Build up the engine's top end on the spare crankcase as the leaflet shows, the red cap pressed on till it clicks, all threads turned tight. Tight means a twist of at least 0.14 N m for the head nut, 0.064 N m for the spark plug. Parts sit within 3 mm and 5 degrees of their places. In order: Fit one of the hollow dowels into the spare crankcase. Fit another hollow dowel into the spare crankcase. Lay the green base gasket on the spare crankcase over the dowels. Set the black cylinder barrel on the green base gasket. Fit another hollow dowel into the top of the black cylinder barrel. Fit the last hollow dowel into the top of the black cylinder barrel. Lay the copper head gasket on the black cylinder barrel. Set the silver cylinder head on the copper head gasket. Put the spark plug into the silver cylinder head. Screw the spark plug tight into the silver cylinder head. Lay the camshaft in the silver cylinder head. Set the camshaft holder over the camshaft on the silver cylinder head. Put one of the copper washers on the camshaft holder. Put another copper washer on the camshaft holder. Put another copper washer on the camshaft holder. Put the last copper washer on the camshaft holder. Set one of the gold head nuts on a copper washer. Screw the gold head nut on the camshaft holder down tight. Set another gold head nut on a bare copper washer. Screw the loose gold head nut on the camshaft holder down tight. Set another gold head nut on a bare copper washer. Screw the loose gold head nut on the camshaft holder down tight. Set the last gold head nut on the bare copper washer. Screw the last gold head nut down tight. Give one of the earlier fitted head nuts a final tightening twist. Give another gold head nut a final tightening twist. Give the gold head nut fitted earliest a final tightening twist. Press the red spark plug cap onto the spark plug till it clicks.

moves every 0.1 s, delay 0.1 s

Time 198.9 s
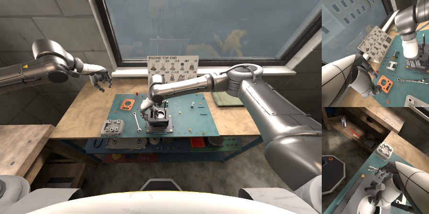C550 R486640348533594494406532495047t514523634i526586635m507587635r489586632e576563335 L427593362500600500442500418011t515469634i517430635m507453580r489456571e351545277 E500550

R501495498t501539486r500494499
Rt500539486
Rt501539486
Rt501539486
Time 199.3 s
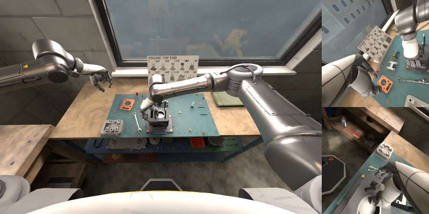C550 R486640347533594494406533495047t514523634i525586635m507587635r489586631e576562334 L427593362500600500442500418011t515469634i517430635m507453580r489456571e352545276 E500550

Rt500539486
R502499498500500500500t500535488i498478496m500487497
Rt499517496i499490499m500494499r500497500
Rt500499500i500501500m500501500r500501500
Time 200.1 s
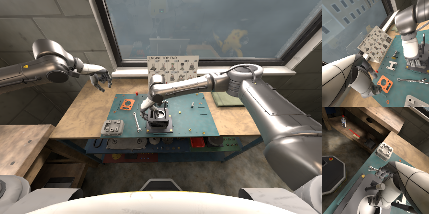C550 R486640348533594494406533495052t514520634i525589635m507589636r489588631e577562335 L427593362500600500442500418011t515469634i517430635m507453580r489456571e352545277 E500550

Rt499494500i500505500m500505500r500506500
Rt498487500i500509500m500510500r500509500
Ri500509500
Rt499493500i499504500m499504500r500503500
Ri499499500m499499500r500499500
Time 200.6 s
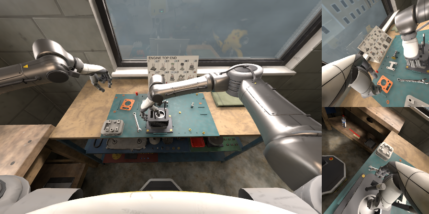C550 R486640348533594494406533495073t512509634i525598635m507599636r489596631e576562335 L427593362500600500442500418011t515469634i517430635m507453580r489456571e351545277 E500550

Ri500497500m500497500r500498500
Ri500497500m500496500r500498500
Ri500497500
Rm500497500r500499500
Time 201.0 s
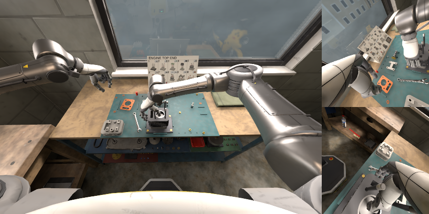C550 R486640348533594494406533495070t512508634i525594635m506595636r489594631e576562335 L427593362500600500442500418011t515469634i517430635m507453580r489456571e352545277 E500550

Ri500498500
R501496499
R501491499
R501482498
R501475498
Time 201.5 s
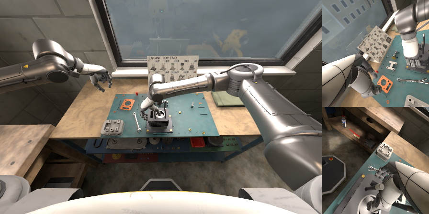C550 R486638348533594494406533495069t512508634i525593635m507593636r489594631e577560335 L427593362500600500442500418011t515469634i517430635m507453580r489456571e352545277 E500550

R501471499
R501470499
R501475499
R501483499
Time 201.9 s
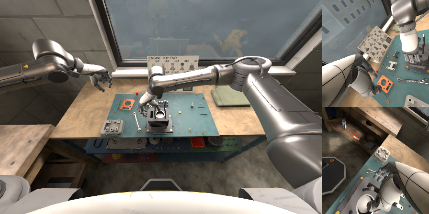C550 R486626348533594494406533495069t512508634i525593635m507593636r489594631e578554335 L427593362500600500442500418011t515469634i517430635m507453580r489456571e352545277 E500550

R501490499
hold
hold
hold
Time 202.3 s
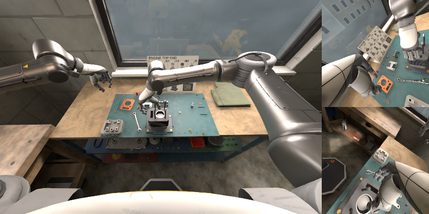C550 R486623348533594494406533495069t512508634i525593635m507593636r489594631e578552335 L427593362500600500442500418011t515469634i517430635m507453580r489456571e352545277 E500550

hold
hold
R500499499
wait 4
Rt500498501i499504501m499492498r500497499
Rt499491501i496511501m499471485r499476493
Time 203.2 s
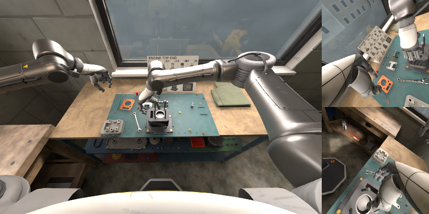C550 R486623348533594494406533495069t512508634i525594636m506592635r489593631e578552336 L427593362500600500442500418011t515469634i517430635m507453580r489456571e352545277 E500550

Rt498486500i494514500m499460465r499458474
Rt498485498i493514498m501464452r500455450
Rm501482461r502473449
hold
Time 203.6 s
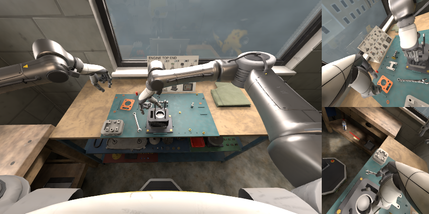C550 R486623348533594494406533495071t509492633i517611635m506548588r488544584e578552336 L427593362500600500442500418011t515469634i517430635m507453580r489456571e352545277 E500550

R501500499m500499492
Rt500499500r500500496
R502497499500501500500t501505501i500498501m500500499
R504489500499505500500t501509501i499494501
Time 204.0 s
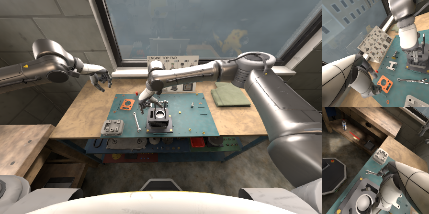C550 R486623348533594493406533496072t509491633i517612634m506547580r489543571e578552335 L427593362500600500442500418011t515469634i517430635m507453580r489456571e352545277 E500550

R507479503499510501500t502512501i500491501e510488498
R513466507498517502500t502511500i500490500e518480496 Le501500502
R521457511497524503500t502510500i500490500e528475492
R533457516496530504500t502510500i500490500
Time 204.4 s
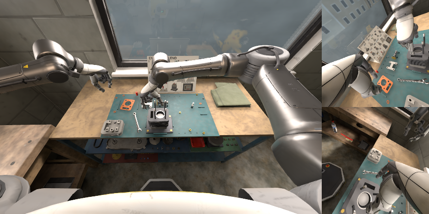C550 R493607351526595481407530523050t511507634i516598635m506547580r489543571e586544333 L427592362500600500442500418011t515469634i517430635m507453580r489456571e352544277 E500550

R542461522497532505500t502510500i500490500
R551475526497532505500t502511500i500489500
R555486529498531505500t502510500i500489500
R556494530498529505500t502509500i500489500
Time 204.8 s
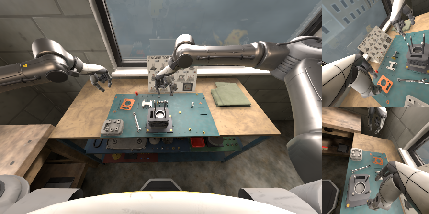C550 R510598361509595471422525558033t513518634i516586635m506547580r489543571e606539324 L427592362500600500442500418011t515469634i517430635m507453580r489456571e351544277 E500550

R557498529499528505500t501508500i500489500e539499474
R557499529500528504500t501507500i500489500e535499474
R558500528501528504500t501507500i500495500e530499475
R558501528501528504500t500502500i499495500
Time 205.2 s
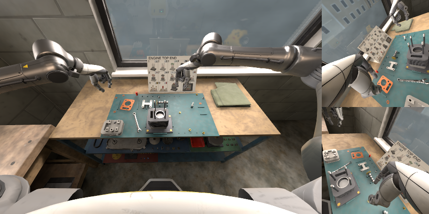C550 R533598374490595470451521584018t515527634i517574636m507547580r489543571e622538313 L427593362500600500442500418011t515469634i517430635m507453580r489456571e351544277 E500550

R557499528502527504500t500503500i499497500
R556499527502527504500t500500499i500497500
R556500527502528504500t501509498i502490497m500500498r500501499
R556501526503528504500t500501500i500499500m500501500r500501500
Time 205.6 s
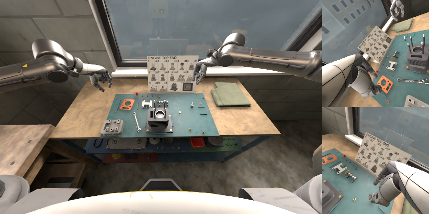C550 R556598387473594479488518598012t515530633i517570635m507547580r489543571e631539303 L426593362500600500442500418011t515469634i517430635m507453580r489456571e351544277 E500550

R555503526504529503500t500501500i500497499m501500500
R553510525504532503500t500505499i501493499m500500498r500500499e508509491
R549520523505534503500t500499501i500502501m500500501r500499501e506514494 Le501505503
R540535519506535503500i499505501
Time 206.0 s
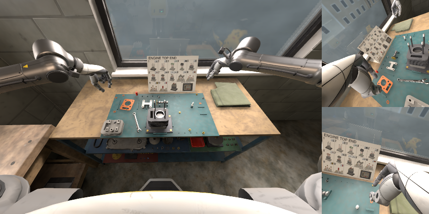C550 R579603399463593500532513594005t516534633i518564634m507547578r489544570e636543297 L426593362500600500442500418011t515469634i517430635m507453580r489456571e351545277 E500550

R530548513506535502500i498507501m500500502r500500501
R518556507506533501500
R509561503506531500500
R503562500506530500500e482552513
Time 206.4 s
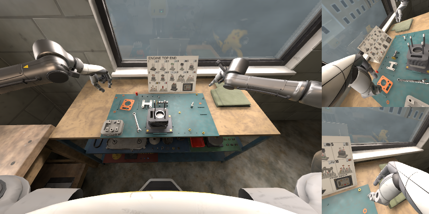C550 R589625404466591524572508569012t515530634i516570635m507547581r489544571e634560298 L426593362500600500442500418011t515469634i517430635m507453580r489456571e351545277 E500550

R501561499505529500500e477549515
R500558500505526499500e473548515
R500550500504523499500e472544513
R500537499503517499500e477532510
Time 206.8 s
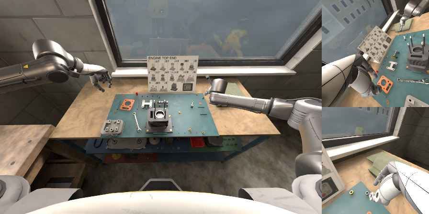C550 R591648405479589541593505537012t515530634i516570635m507547581r489544571e625579303 L426593362500600500442500418011t515469634i517430635m507453580r489456571e351545277 E500550

R499523499502511499500
R498511498
hold
hold
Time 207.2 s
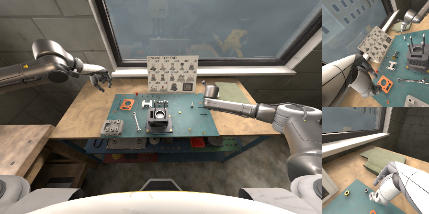C550 R591654405484588544596504528012t515530634i516570635m507547581r489544571e622584304 L427593362500600500442500418011t515469634i517430635m507453580r489456571e351545277 E500550

hold
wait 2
R499499500
hold
hold
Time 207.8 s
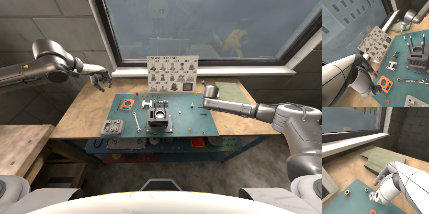C550 R591655405484588544596504528012t515530634i516570635m507547581r489544571e621584305 L426593362500600500442500418011t515469634i517430635m507453580r489456571e351545277 E500550

R500502502
R499506506501500499500
R498511510
R497514511
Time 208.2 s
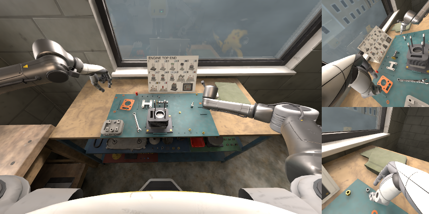C550 R590657407484588545596503528012t515530634i516570635m507547581r489544571e618586306 L426593362500600500442500418011t515469634i517430635m507453580r489456571e351545277 E500550

R498513509
R498509505
R500504501
hold
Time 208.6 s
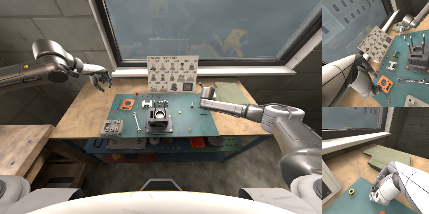C550 R589662411484588544596503528012t515530634i516570635m507547581r489544571e615589308 L427593362500600500442500418011t515469634i517430635m507453580r489456571e351545277 E500550

hold
Rt500503500i500499500
Rt501506500i500496500
Rt501506500
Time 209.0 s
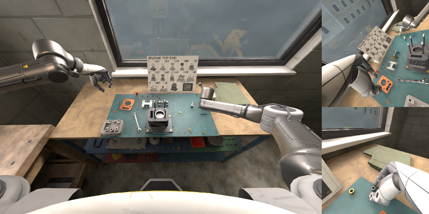C550 R590662411485588545596503528011t515531635i516570635m507547581r489544571e615589308 L426593362500600500442500418011t515469634i517430635m507453580r489456571e351545277 E500550

Rt501506500i501496500
R500499499t501505500i501495500
Rt501505500
Rt501505500i500496500
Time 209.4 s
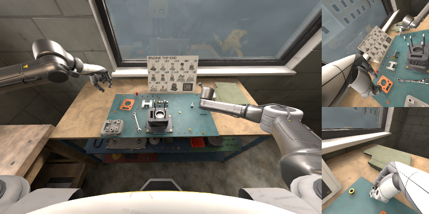C550 R590662411485588545596503528001t516538635i517565636m507547580r489544571e615589308 L427593362500600500442500418011t515469634i517430635m507453580r489456571e351545277 E500550

Rt500503499i500498499
Rt501506498i501493498m500500498r500500498
Rt500508497i501491497m500500496r500500497
Rt500508497r500500497
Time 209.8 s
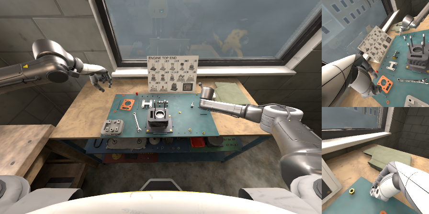C550 R589662411485588545596503528000t517540634i517564635m507547580r489544570e615589308 L427593362500600500442500418011t515469634i517430635m507453580r489456571e351545277 E500550

Rt500509497m500500497r500500497
Rt500509497m500500497r500500497
Rt500508498m500500497r500500497
Rt500508498m500500497r500500497
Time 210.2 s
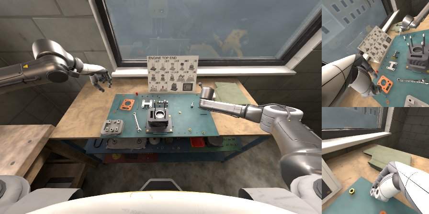C550 R589662411485588545596503528000t517540634i517563635m507548575r489544566e615589308 L427593362500600500442500418011t515469634i517430635m507453580r489456571e351545277 E500550

R500498499t500508498m500500497r500501497
R500491499t500508497i501491497m500500497r500501497
R499483498500499500500t500508497m500500497r500501497
R490475492500492500500t500508497m500500497r500501498e512484498
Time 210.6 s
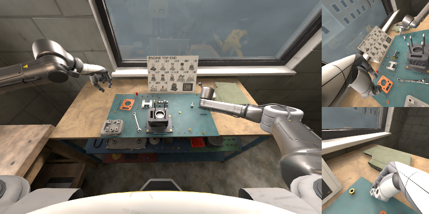C550 R589660411485588545596502528000t517540634i517563635m507548572r489545563e616588308 L426593362500600500442500418011t515469634i517430635m507453580r489456571e351545277 E500550

R479470485500484500500t500508498m500500497r500501498e519479494
R469469478500476500500t500508498m500501497r500501499e523477490
R460471474500470501500t500508498r500501499e523478487
R456471472499466501500t500509497e520476489
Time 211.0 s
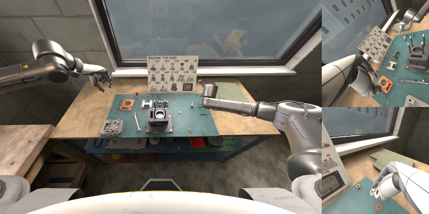C550 R579648404474588539585502552000t517540634i517563635m507548568r489546560e625578303 L426593362500600500442500418011t515469634i517430635m507453580r489456571e351545277 E500550

R456471472499466501500t500509497e517475491
R455472472499466501500t500509497e513476494
R455472472500466501500t500508498e509476497
R455471471500466501500t500508498e506474500
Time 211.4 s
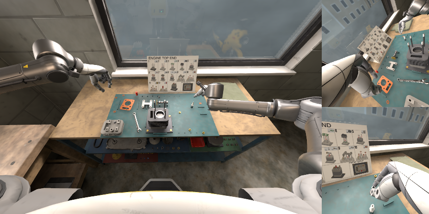C550 R559636392459588522551503586000t517540634i517563635m507549568r489546560e631568300 L426593362500600500442500418011t515469634i517430635m507453580r489456571e351545277 E500550

R455471472499466501500t500508498e502471505
R454471472499466501500t500509497e497469510
R454471472499466501500t500509497e492466514
R453471472500466500500t500509497e487460519
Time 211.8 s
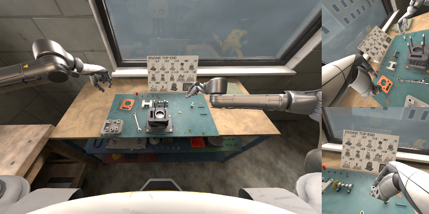C550 R539624380453588500505503600000t517540634i517563635m507549568r489546560e631555303 L426593362500600500442500418011t515469634i517430635m507453580r489456571e351545277 E500550

R453470472500466500500t500508497e480455522 Le500503502
R453471472499466500500t500508497e472449526
R453470473499466501500t500508497e462438528
R455472474499469500500t499509498e455438527
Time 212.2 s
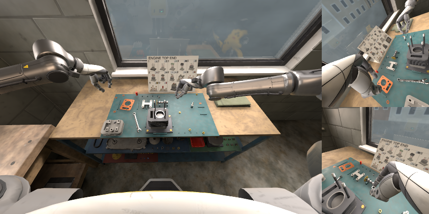C550 R520613367459588477457503590000t517540634i517563635m507549568r489546560e621535313 L426593362500600500442500418011t515469634i517430635m507453580r489456571e351545277 E500550

R461476477500473500500t499509498e459457522
R473489482500481500500t499509498
R485502488500489500500t499509497
R495505495t499509497
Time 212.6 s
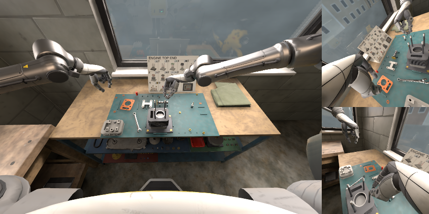C550 R506606359468588465430503571000t517540635i517563635m507549568r489546560e611525319 L427593362500600500442500418011t515469634i517430635m507453580r489456571e352545277 E500550

Rt499509497
Rt499508497
R499499498500499500500t499508497
Rt499508497
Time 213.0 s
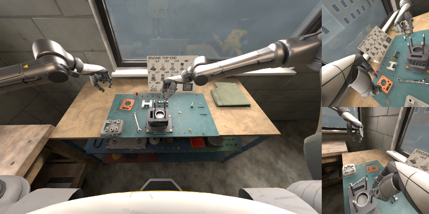C550 R505607359469588464428503569000t517540634i517563635m507549568r489546560e609526320 L426593362500600500442500418011t515469634i517430635m507453580r489456571e351545277 E500550

R500499498500500500500t499509498
Rt499509498
Rt499509498
Rt499509497
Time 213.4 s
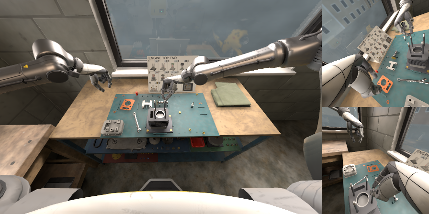C550 R505607358470588464428503569000t517540635i517563635m507549568r489546560e609525320 L427593362500600500442500418011t515469634i517430635m507453580r489456571e351545277 E500550

Rt499509497
R501500498t499509497
Rt499508497
Rt499508497
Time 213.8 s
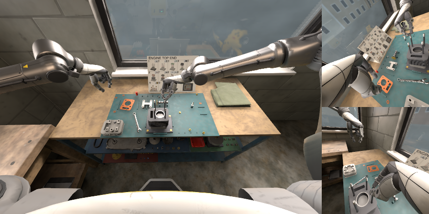C550 R505607358470588464428503569000t517540634i517563635m507549568r489546560e610526320 L427593362500600500442500418011t515469634i517430635m507453580r489456571e351545277 E500550

R501499498t499508497
Rt499509497
Rt499509498
R502500498t499508498
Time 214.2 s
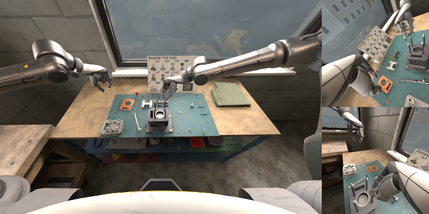C550 R505607358470588464428503569000t517540634i517563635m507549568r489546560e610526320 L427593362500600500442500418011t515469634i517430635m507453580r489456571e351545277 E500550

R503500497t499508497
R503501497t499509497
Rt499509497
Rt499508498
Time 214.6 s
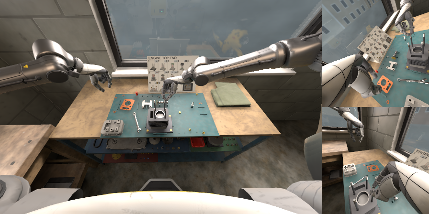C550 R506608358470588464428503569000t517540634i517563635m507549568r489546560e610526319 L427593362500600500442500418011t515469634i517430635m507453580r489456571e351545277 E500550

R501499498t499508498
Rt499509497
R500500498t499509497
R500503499t499509497
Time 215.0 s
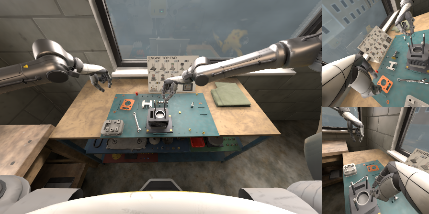C550 R506608358470588464428503569000t517540634i517563635m507549568r489546560e610526319 L427593362500600500442500418011t515469634i517430635m507453580r489456571e351545277 E500550

R500506499t499508497
R501508498t498508497
R501514498t498508497
R501521498t498509498
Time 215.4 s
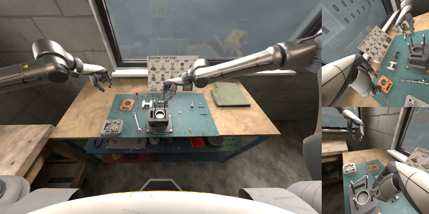C550 R506612358470588464428503569000t517540634i517563635m507549568r489546560e610528320 L427593362500600500442500418011t515469634i517430635m507453580r489456571e351545277 E500550

R501527498t498508498e493517508
R501531499t498508498e493519508
R501531499t498509497e494520507
R501527498t498509497
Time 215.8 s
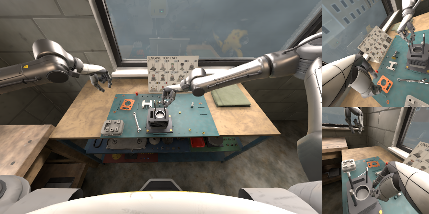C550 R506625358470588464428504569000t517540634i517563635m507549568r489546560e608536323 L427593362500600500442500418011t515469634i517430635m507453580r489456571e351545277 E500550

R501520498t498509497
R500514498t498508497
R500508498t498508497
Rt498508497
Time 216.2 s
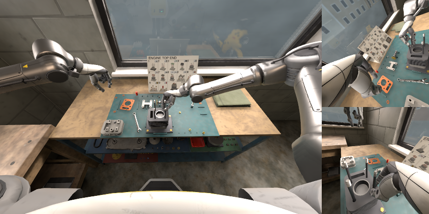C550 R506631358470588464428504569000t517540634i517563635m507549568r489546560e607542324 L427593362500600500442500418011t515469634i517430635m507453580r489456571e351545277 E500550

Rt498509498
Rt498509498
Rt498509498
Rt499504499i501496499
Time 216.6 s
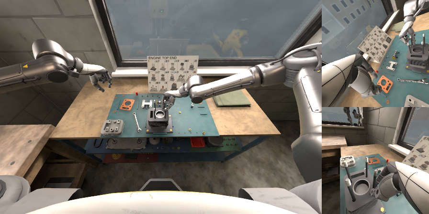C550 R506631358470588464428503569000t517540635i517563635m507549568r489546560e608542323 L427593362500600500442500418011t515469634i517430635m507453580r489456571e351545277 E500550

Rt500500499i500499500
Rt500499499i500501500
hold
Rt500499500i500501500
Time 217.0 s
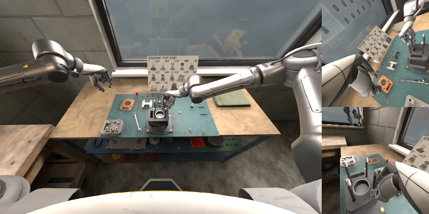C550 R506631358470588464428503569002t516538634i517564635m507549568r489546560e608542323 L427593362500600500442500418011t515469634i517430635m507453580r489456571e351545277 E500550

Rt500499500i500501500
Rt499495500i499505500m500500501r500500501
Rt499494500i499507500m500500502r500498505
Ri499506500m500498508r500497507
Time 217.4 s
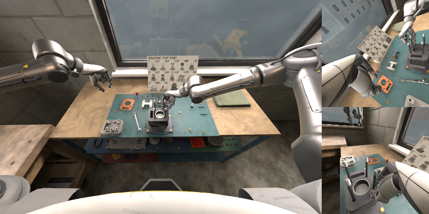C550 R506631358470588464428503569008t516534634i517568635m507549568r489546561e608542323 L427593362500600500442500418011t515469634i517430635m507453580r489456571e351545277 E500550

Ri499504500m500499505r500497507
Ri500503500m499499508r500499506
Rm499500506r500500504
R503498500
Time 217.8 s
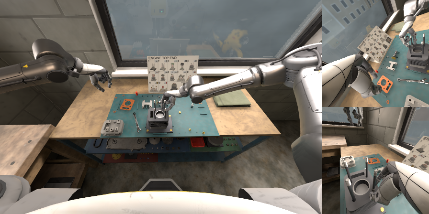C550 R506631358470588464428503569011t515532634i517572635m507547577r489543570e608542324 L427593362500600500442500418011t515469634i517430635m507453580r489456571e351545277 E500550

R506495504
R510492510i499499500m500500502r500500501
R515488517i500498500m500500501
R519487520i500497500
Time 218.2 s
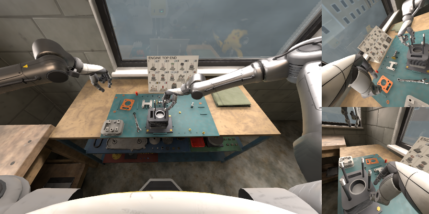C550 R510629363469588464428503569012t515531634i516572635m507547580r489543571e607537323 L427593362500600500442500418011t515469634i517430635m507453580r489456571e351545277 E500550

R521487521
R519489519
R514492514
R508495508
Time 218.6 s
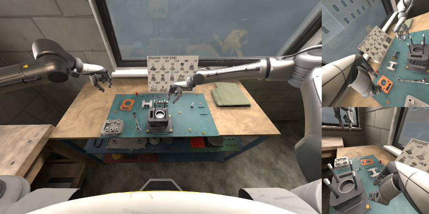C550 R517624371469588464428503569011t515531634i517570635m507547580r489543571e612542320 L426593362500600500442500418011t515469634i517430635m507453580r489456571e351545277 E500550

hold
hold
hold
hold
R507495497501501499500
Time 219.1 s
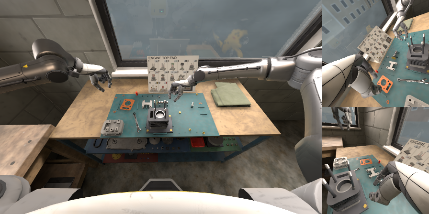C550 R518624372470588464428503569011t515531634i517570635m507547580r489543571e612542320 L427593362500600500442500418011t515469634i517430635m507453580r489456571e351545277 E500550

R514491496503501498500
R524484493505502496500e512475488
R533479491507503494500
R541474490508504492500
